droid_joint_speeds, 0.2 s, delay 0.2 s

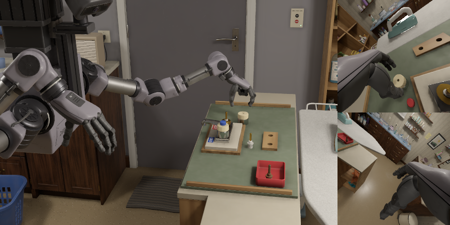R joints 50 96 120 -79 98 -150, 305 -370 416, 0 0 -100, 100 0 0, 96, tips 15 -12 123, 26 105 124, 5 106 125, -16 106 122, -40 102 103. L joints 46 44 61 37 -76 -8, 592 649 116, 0 -1 -100, -97 -22 1, 63, tips 15 -8 124, 24 -86 125, 5 -86 125, -11 -40 66, -27 -38 59. Torso joints 674. Base. Camera 728 -1313 927, -21 89 -40, 98 21 -4

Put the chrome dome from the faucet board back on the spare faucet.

[-0.01, 0.01, 0.00, 0.01, -0.02, 0.00, 0.00, 0.000, 0.000, 0.000, 0.000, 0.000, 0.000, 0.000, 0.000, 0.000, 0.000, 0.000, 0.000, 0.000, 0.000, 0.000, 0.02, -0.02, -0.11, -0.01, 0.08, -0.05, 0.35, 0.000, 0.000, 0.000, 0.000, 0.000, 0.000, 0.000, 0.000, 0.000, 0.000, 0.000, 0.000, 0.000, 0.000, 0.000, 0.000, 0.000, 0.000, 0.00]
